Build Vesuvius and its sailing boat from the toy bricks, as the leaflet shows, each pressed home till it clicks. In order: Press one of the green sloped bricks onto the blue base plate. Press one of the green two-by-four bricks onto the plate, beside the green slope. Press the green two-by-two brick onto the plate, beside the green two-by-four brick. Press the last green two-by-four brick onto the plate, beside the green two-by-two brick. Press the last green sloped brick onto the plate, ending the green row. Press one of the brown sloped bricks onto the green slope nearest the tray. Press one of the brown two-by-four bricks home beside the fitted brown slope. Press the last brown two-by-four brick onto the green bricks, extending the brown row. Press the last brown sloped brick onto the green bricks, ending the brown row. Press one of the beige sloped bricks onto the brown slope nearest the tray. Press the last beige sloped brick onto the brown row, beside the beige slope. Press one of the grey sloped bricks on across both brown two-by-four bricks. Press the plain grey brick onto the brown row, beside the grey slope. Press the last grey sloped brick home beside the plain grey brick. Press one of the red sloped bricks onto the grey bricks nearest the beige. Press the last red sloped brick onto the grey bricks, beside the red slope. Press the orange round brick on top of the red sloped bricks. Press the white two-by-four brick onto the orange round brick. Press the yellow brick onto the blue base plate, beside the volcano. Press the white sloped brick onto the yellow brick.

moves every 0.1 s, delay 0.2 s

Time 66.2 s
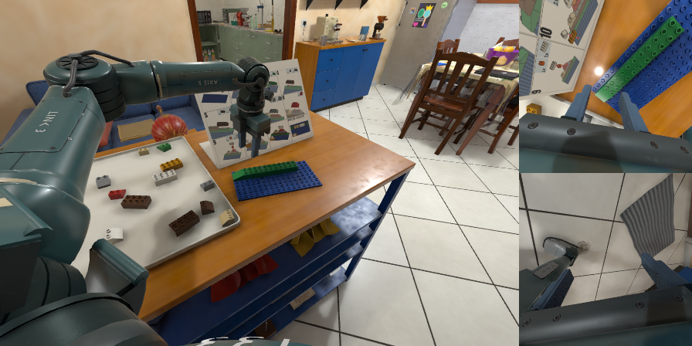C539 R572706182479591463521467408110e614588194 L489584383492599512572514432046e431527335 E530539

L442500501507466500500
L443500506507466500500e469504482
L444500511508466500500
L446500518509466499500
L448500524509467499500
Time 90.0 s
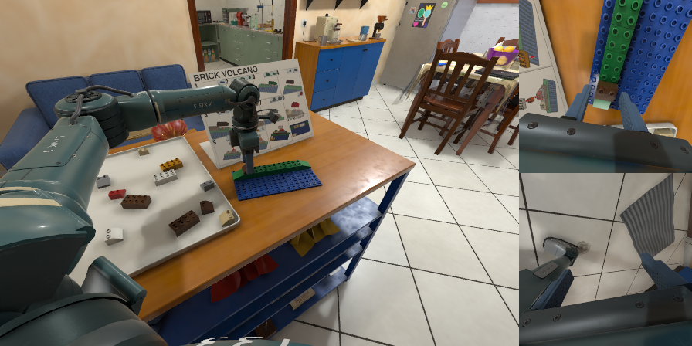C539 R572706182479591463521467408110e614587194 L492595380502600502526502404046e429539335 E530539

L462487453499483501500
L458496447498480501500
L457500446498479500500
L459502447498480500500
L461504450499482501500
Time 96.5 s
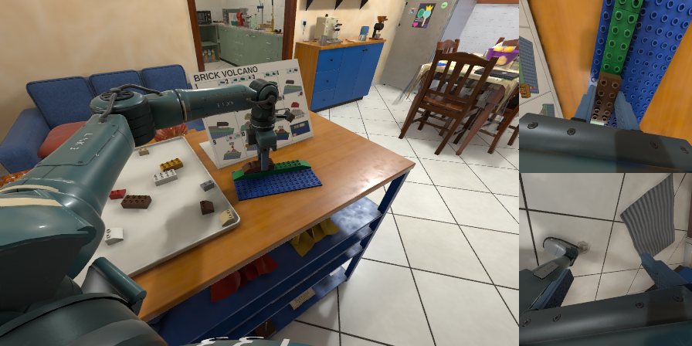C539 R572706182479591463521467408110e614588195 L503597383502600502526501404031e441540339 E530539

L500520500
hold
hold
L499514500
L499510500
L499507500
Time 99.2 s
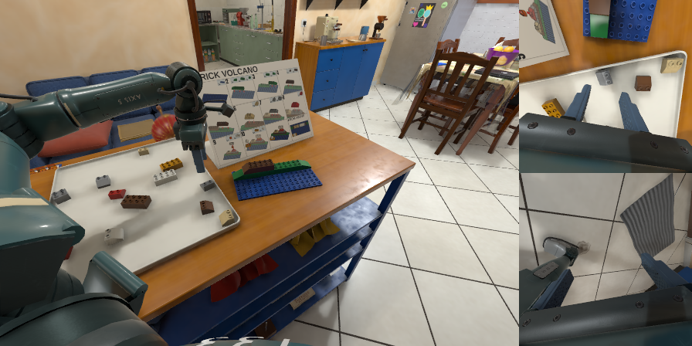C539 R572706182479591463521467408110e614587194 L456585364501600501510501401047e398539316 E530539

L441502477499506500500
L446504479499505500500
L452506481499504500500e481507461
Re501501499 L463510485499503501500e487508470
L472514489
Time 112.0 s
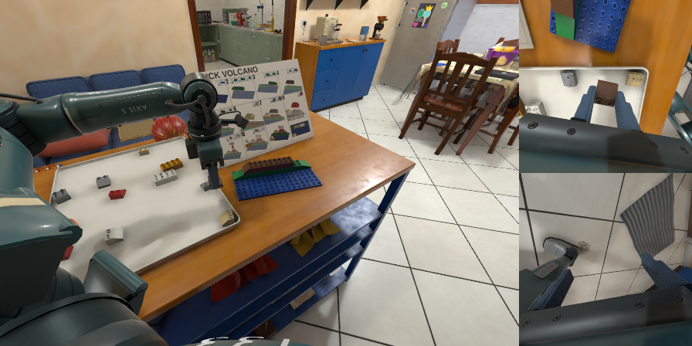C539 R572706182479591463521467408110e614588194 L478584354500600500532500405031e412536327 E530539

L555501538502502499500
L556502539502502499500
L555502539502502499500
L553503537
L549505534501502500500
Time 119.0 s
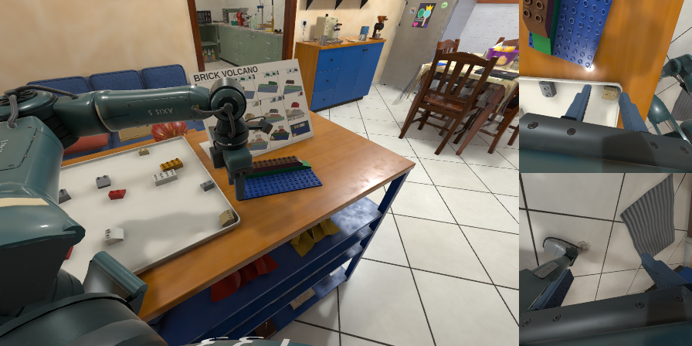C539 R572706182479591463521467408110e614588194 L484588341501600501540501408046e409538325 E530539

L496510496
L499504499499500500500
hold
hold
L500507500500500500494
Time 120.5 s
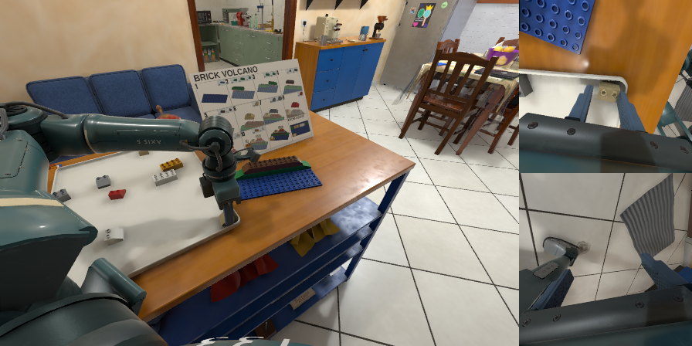C539 R572706182479591463521467408110e614588194 L480602339500600500540500409040e406541323 E530539

L499504501
L500505500
L500504500
L500502500
hold
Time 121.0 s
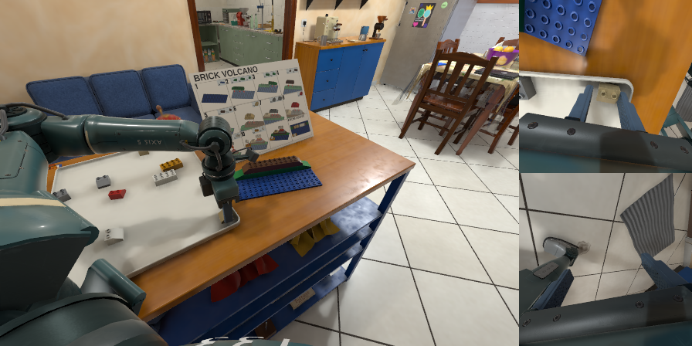C539 R572706182479591463521467408110e614588194 L480604340500600500540500409040e406541323 E530539

hold
L500500500500500500493
hold
L500500500500500500493
L500500500500500500493
hold
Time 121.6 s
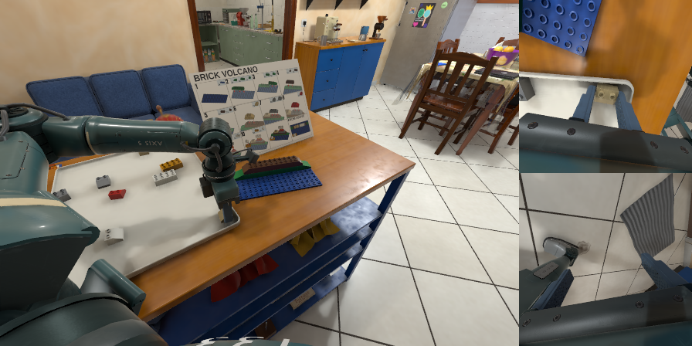C539 R572706182479591463521467408110e614588194 L479604340500600500540500409032e406542323 E530539

hold
L500495500500500500493
L500485500
L501472503500501500500
L503460508500502500500
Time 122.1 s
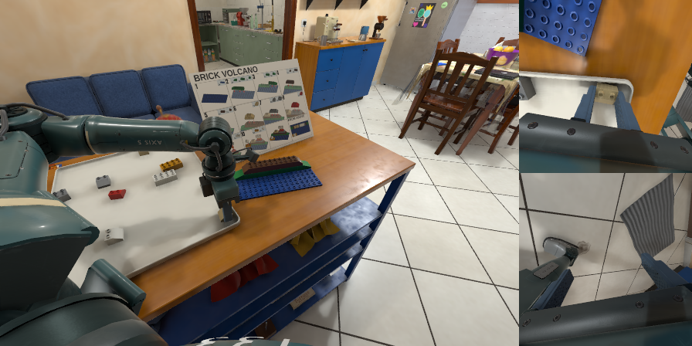C539 R572706182479591463521467408110e614588194 L479601340500600500540500409031e406541323 E530539

L508457520500503500500
L515463535500504500500
L520475547501505500500e529489518
L523488554501506500500e534491519
L522497554501506500500e535493517
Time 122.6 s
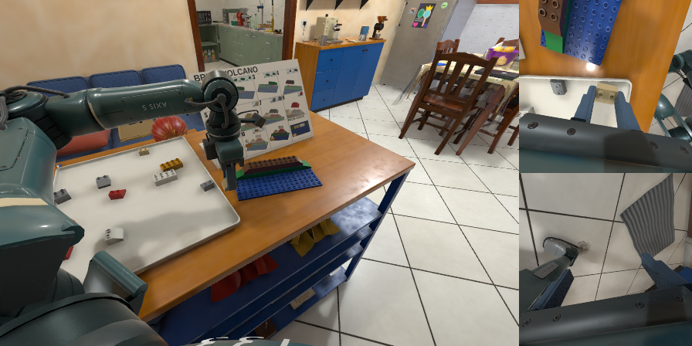C539 R572706182479591463521467408110e614588194 L485583353500600500535500406031e414536328 E530539

L520503549501505500500e534499515
L517505543502504499500e530502512
L514509534502503499500e525503509
L509511524
L505512514
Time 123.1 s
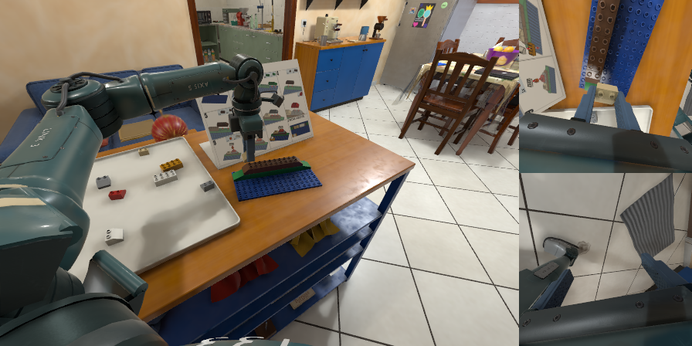C539 R572706182479591463521467408110e614588194 L495583377501600501527500404031e431535336 E530539

L502510507
L501506503
hold
hold
hold
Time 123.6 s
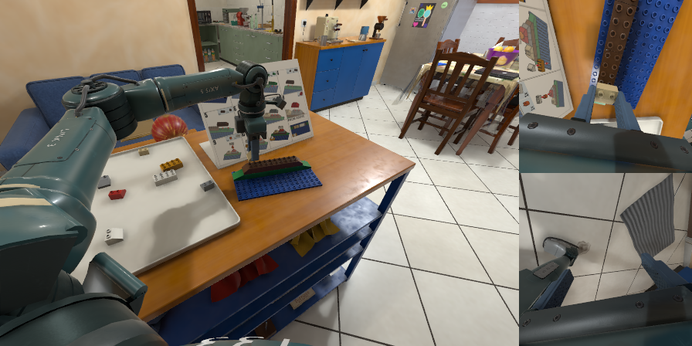C539 R572706182479591463521467408110e614588194 L496587381501600502527501404031e434536337 E530539

L500503501500501500500
L500507501
L500511501
L500513500
L500511500
L500508500
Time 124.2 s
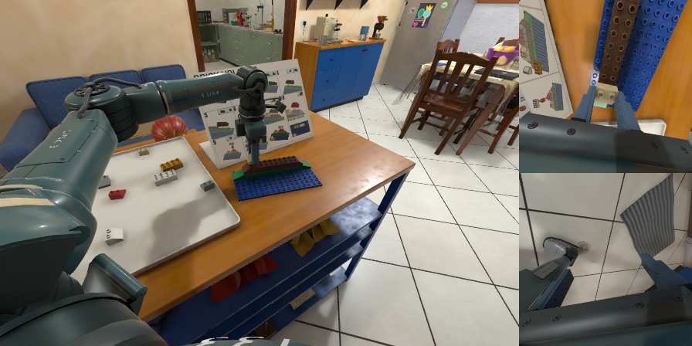C539 R572706182479591463521467408110e614588194 L496590381501600502526501403031e434537337 E530539

L500505500
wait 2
L500506500
L500509500
L500513500
L499515500
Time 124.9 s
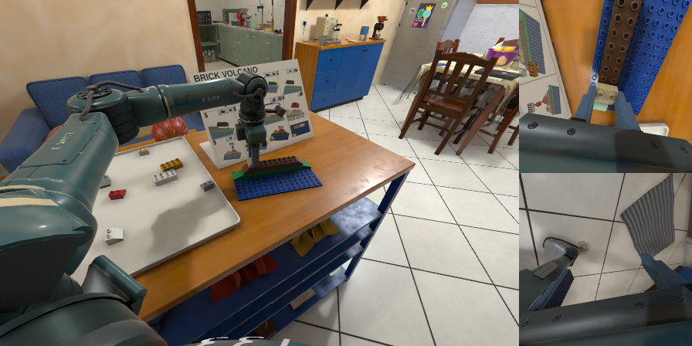C539 R572706182479591463521467408110e614588195 L496593382501600502526501403031e434539337 E530539

L500512500
L500511500
L499509500
L499506500
L499503500
L500501500
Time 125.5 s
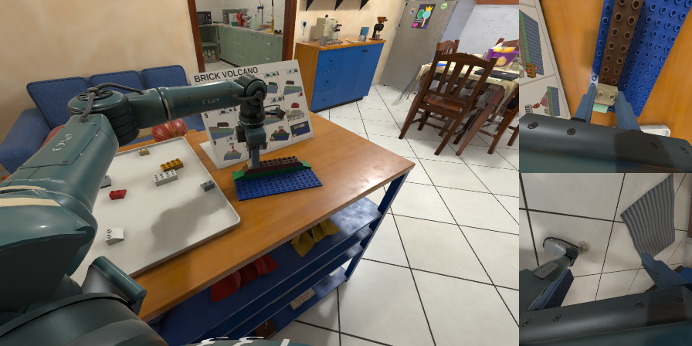C539 R572706182479591463521468408110e614588195 L496594382502600502526502403031e434539337 E530539

hold
hold
L500501500499500501515
hold
hold
hold
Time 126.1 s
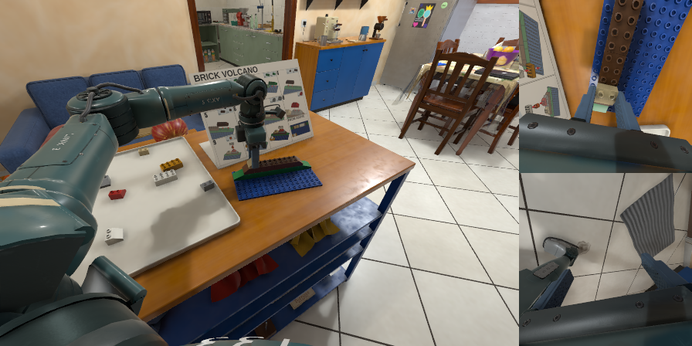C539 R572706182479591463521467408110e614588194 L496594381501600502526501403035e434539337 E530539

hold
L500499500
L500493500
L500482500
L489474501501496500500
L470471501502490500500
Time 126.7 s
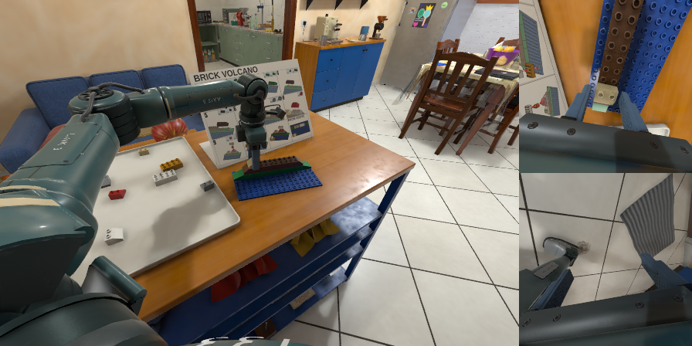C539 R572706182479591463521467408110e614588194 L496592381501600501526501403046e434538337 E530539

L452478502502483501500
L441489503503477501500
L436499504503473501500
L436503505504470500500
L439504508505468500500
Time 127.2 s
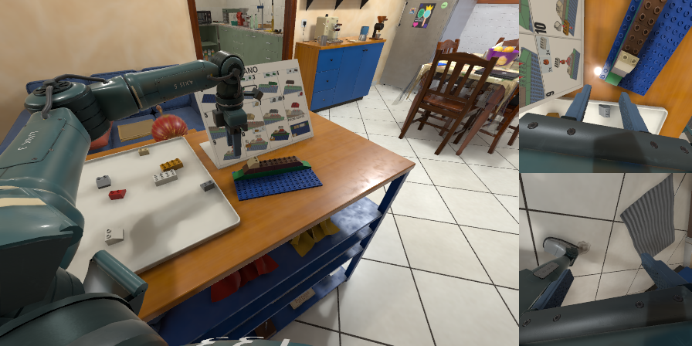C539 R572706182479591463521467408110e614588194 L475582382499600506551505414046e416536330 E530539

L442504512505468500500
L443504516505468500500
L443504519505467499500
L444503522506467498500
L445502525507467498500e492498491
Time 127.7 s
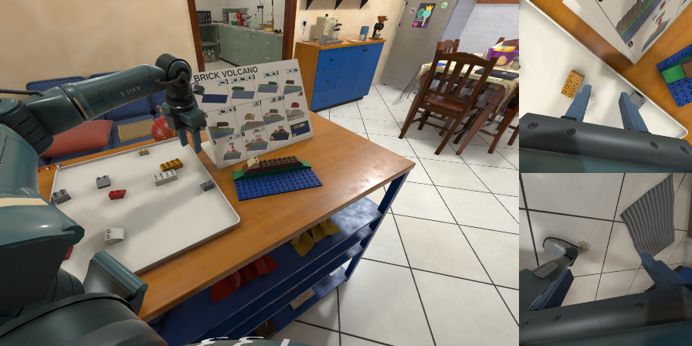C539 R572706182479591463521467408110e614588194 L447584387496599512587509451046e404538321 E530539

L446502528507468497500
L446502531507470497500
L447504531506473497500
L449505531506476498500
L456509527505481498500
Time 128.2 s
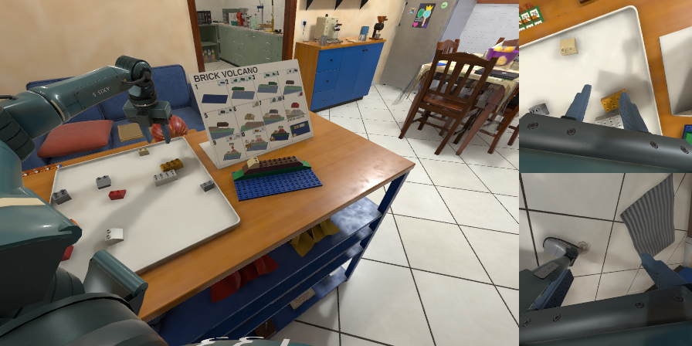C539 R572706182479591463521467408110e614588195 L415585402492598520599505514046e401538319 E530539

L465513522504486499500
L476516515503492499500
L488515509502496500500
L495512505
hold
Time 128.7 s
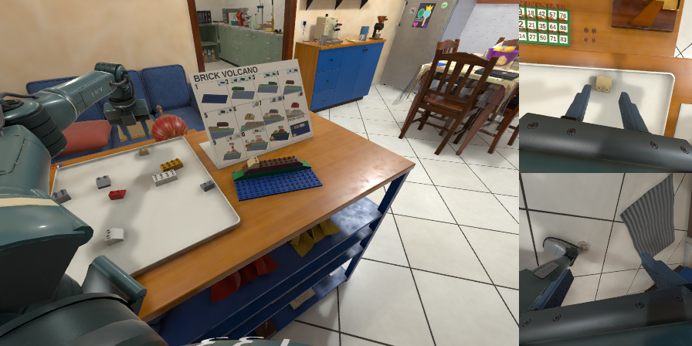C539 R572706182479591463521467408110e614588194 L396592413490597523591500541046e409540325 E530539

hold
hold
hold
L502507499
L503515498
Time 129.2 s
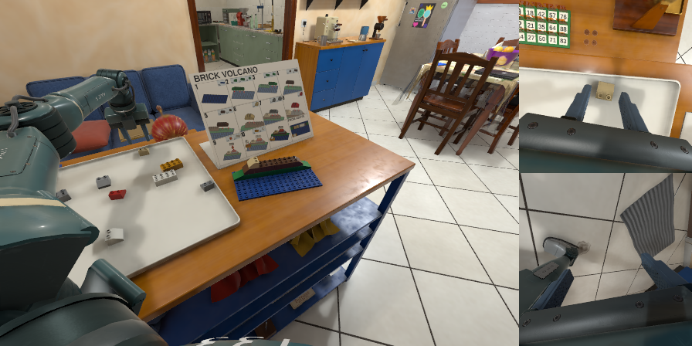C539 R572706182479591463521467408110e614588194 L395594414489597524591500541046e410541326 E530539

L502520498
L501520500
L500516500
L500511500
L500506499
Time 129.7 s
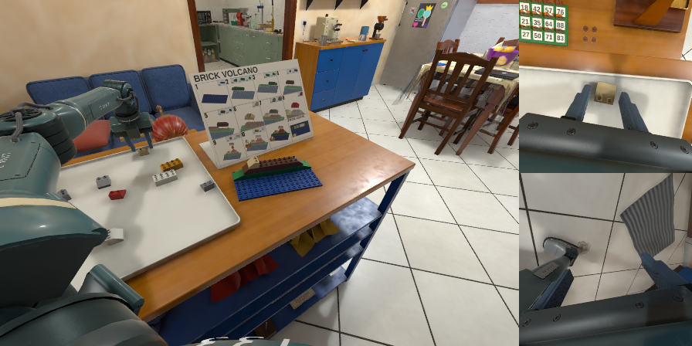C539 R572706182479591463521467408110e614588194 L396603413489597523591500541046e410544326 E530539

hold
L500500500
hold
L500500500500500500493
L500500500
L500500500500500500493
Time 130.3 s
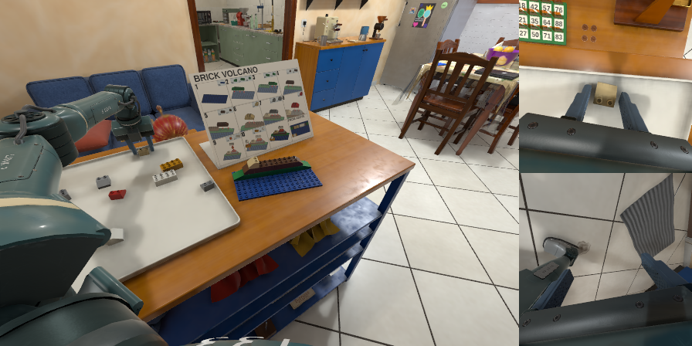C539 R572706182479591463521467408110e614588194 L396604413489597524591500541046e410545326 E530539

L500500500500500500493
L500500500500500500493
L500500500500500500493
hold
L500500500500500500493
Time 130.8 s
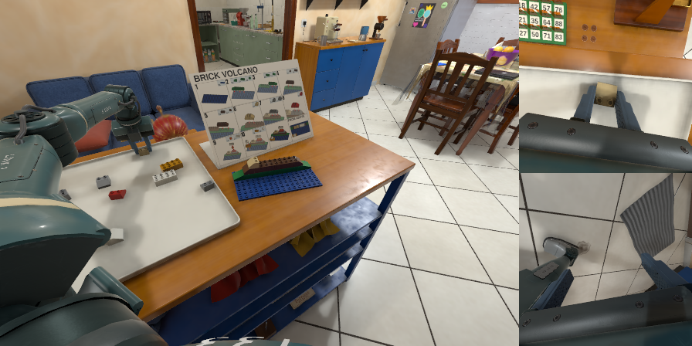C539 R572706182479591463521467408110e614588194 L396604413489597524591500541031e410545326 E530539

L500498500
L500489500
L501477500500501500500
L507461498499505500500
L515452494498511500500
L530456487497517500500
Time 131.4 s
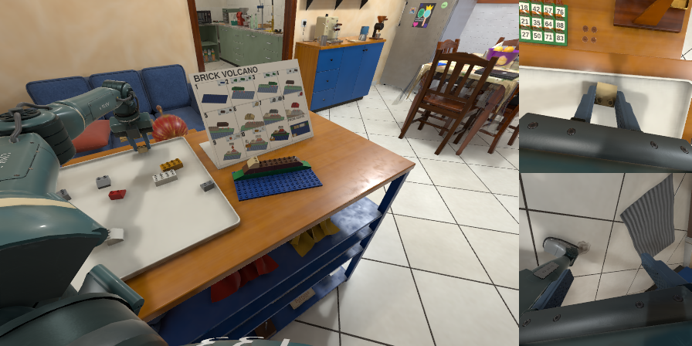C539 R572706182479591463521467408110e614588194 L397597413490597524592500540031e408541325 E530539

L545467480496521500500
L554482476496524500500
L557493474496527499500e490497490
L558499474496529499500
L558500474496530499500
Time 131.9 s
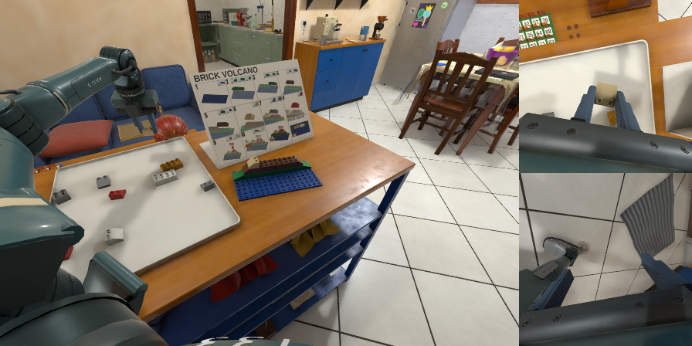C539 R572706182479591463521467408110e614588194 L416580404497598521600502506031e402537319 E530539

L559501475497531498500
L559501477498531498500
L560501479499531497500
L560500481499531497500
L560500484500531497500e517495513
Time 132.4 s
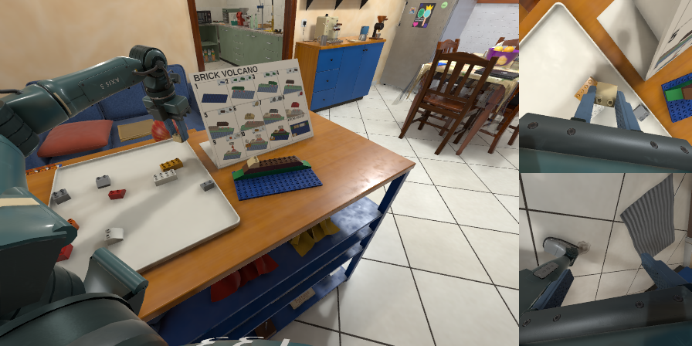C539 R572706182479591463521467408110e614587194 L447579392508598516588501453031e403537320 E530539

L561500487501530497500e521494515
L564499490503528497500e526497518
L563500492503526497500
L560502495502522497500
L554505497502518497500
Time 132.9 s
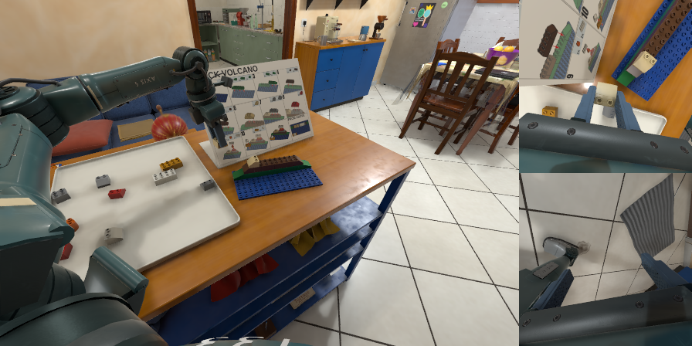C539 R572705182479591463521467408110e614587194 L475578385519598512556499417031e412535327 E530539

L545509498502514497500
L533514498502510498500
L520515499501505499500
L510514499501502500500
L503508500
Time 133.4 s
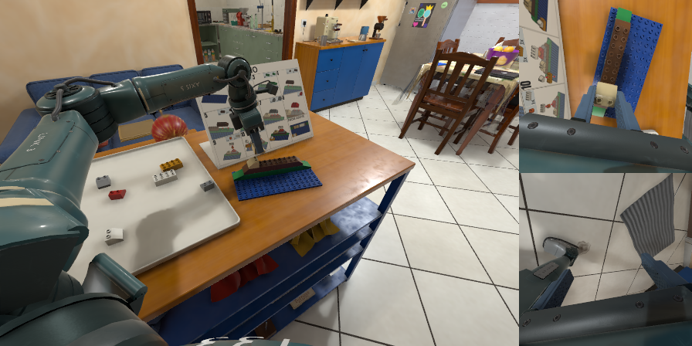C539 R572706182479591463521467408110e614588194 L501582383526596508528501404031e427537334 E530539

hold
hold
L500503500
L500506501
L500509501
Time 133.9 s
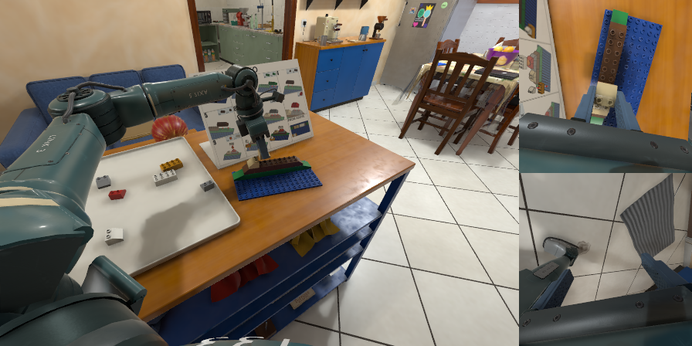C539 R572706182479591463521467408110e614588194 L504587383526596509526502403031e428539335 E530539

L500510500
L499510499
L498509499
L498507500
L499506500
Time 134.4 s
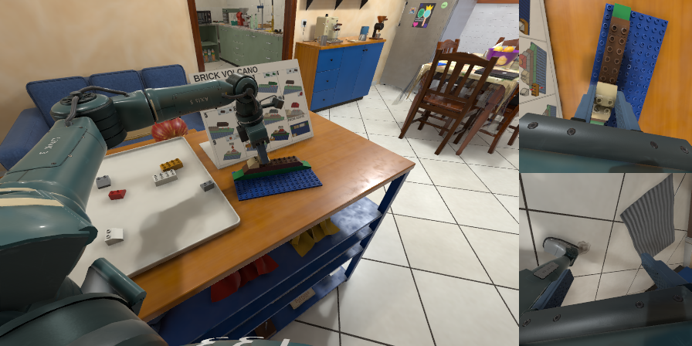C539 R572706182479591463521467408110e614588194 L504591383526596509526502404031e428540335 E530539

L499503500
hold
hold
L500506500
L500509500
L501512500499500501500
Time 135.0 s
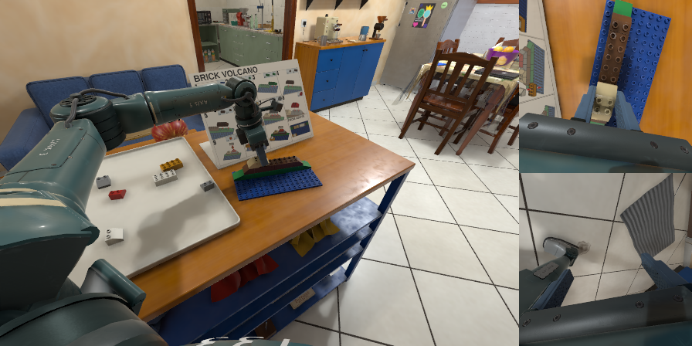C539 R572706182479591463521467408110e614588195 L503593383526596509526502403031e428541335 E530539

L501515500
L501513500
hold
L500510500
L500507500
L500505500
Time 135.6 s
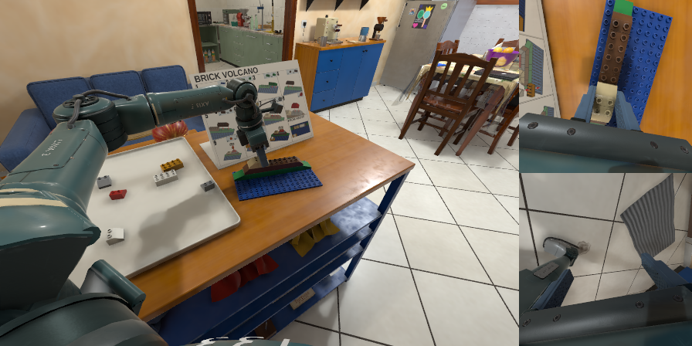C539 R572706182479591463521468408110e614588195 L504593384526596509526502404031e428542336 E530539

L500503500500500500500
hold
L500502500
hold
hold
L500502500500500500515
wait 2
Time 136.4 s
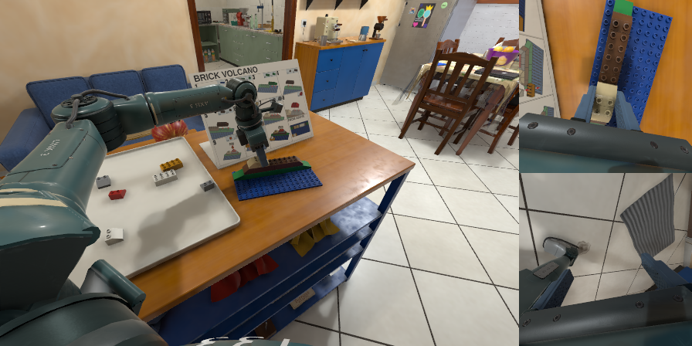C539 R572706182479591463521467408110e614588194 L503593383526596509526502404031e428542335 E530539

hold
L500494500
L500483500e501491500
L490473499499497500500e494488498
L473469498497492501500e483486493
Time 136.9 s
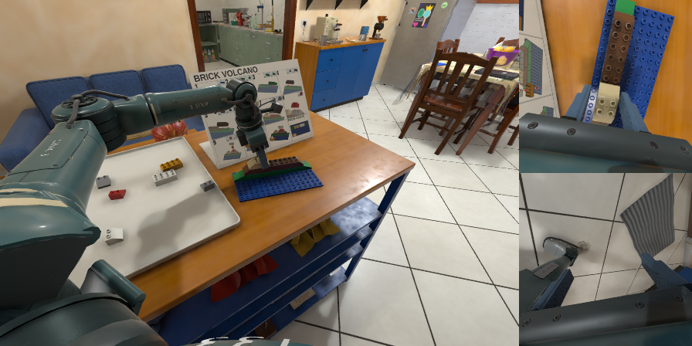C539 R572706182479591463521467408110e614588194 L503592383526596509526502404046e428540335 E530539

L455475496495486501500
L443486494494480501500
L437497493493476502500
L436502493493473503500
L438503493493472503500
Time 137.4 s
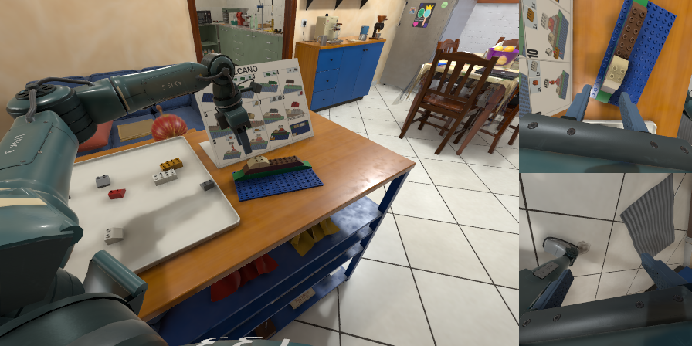C539 R572705182479591463521467408110e614587194 L487580382524597508544497410046e416536330 E530539

L439503493493471503500
L439503493493470503500
L440503493493469503500
L441503493494468504500
L440503494495468504500
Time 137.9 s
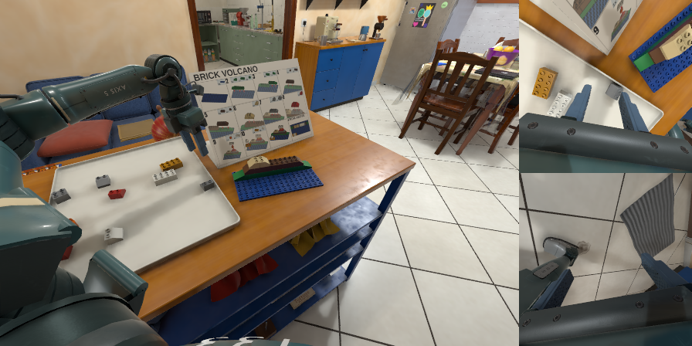C539 R572705182479591463521467408110e614587194 L451582377515599505586489449046e396539314 E530539

L440503494495469504500
L439503493496469504500
L438503493496470505500
L437503493497472505500
L439504494498475504500
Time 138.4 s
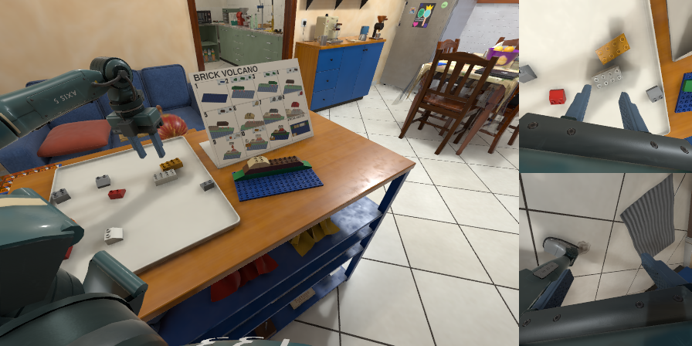C539 R572705182479591463521467408110e614587194 L423583374508600503600492500046e389540304 E530539

L441506494498478503500
L449510494499482503500
L460514495499487503500
L473516497500492502500
L486516499500496501500
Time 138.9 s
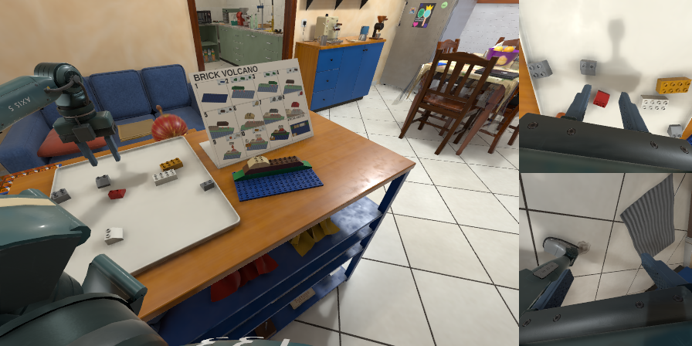C539 R572705182479591463521467408110e614587194 L390587370501600500590499544046e384540295 E530539

L494511499
L498505499
hold
hold
L500508503
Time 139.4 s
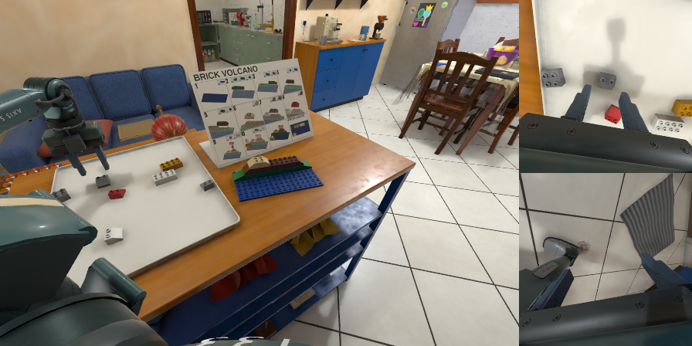C539 R572705182479591463521467408110e614587194 L384593370500600500587500549046e383540294 E530539

L499515504
L499520504
L499521502
L499517500
L500512500
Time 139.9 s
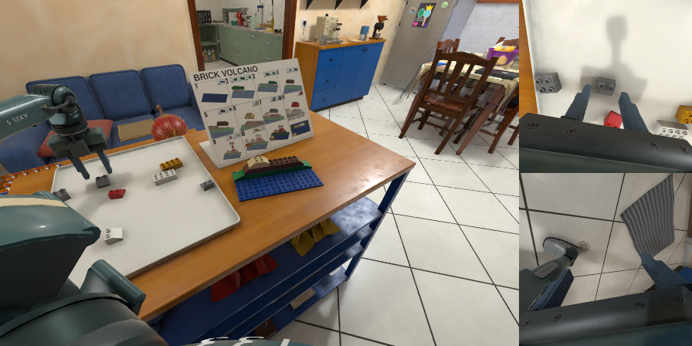C539 R572705182479591463521467408110e614587194 L384599371500600500587500549046e384540296 E530539

L500506500
hold
L500500500
hold
L500500500500500500493
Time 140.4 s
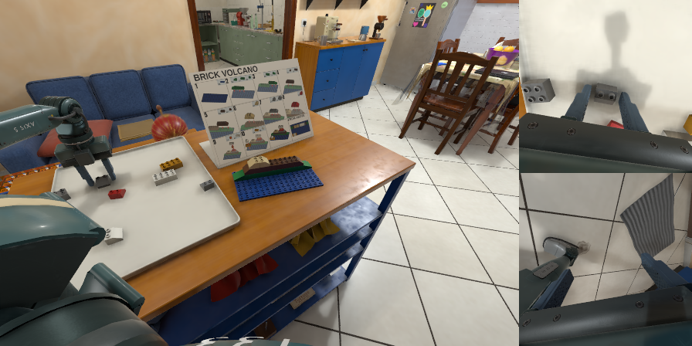C539 R572705182479591463521467408110e614587194 L384604371500600500587500549046e384541296 E530539

L500500500
L500500500500499500493
L500500500500500500493
L500500500500500500493
L500500500500500500493
hold
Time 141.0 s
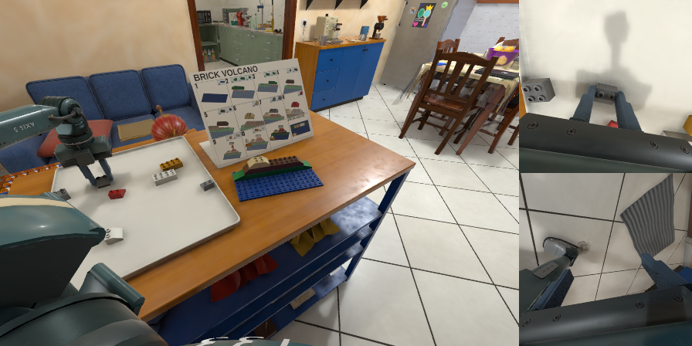C539 R572705182479591463521467408110e614587194 L384604371500600500587500549032e384541296 E530539

L500500500500500500493
L500498500
L500488500
L502476501500501500500
L508460501500505500500
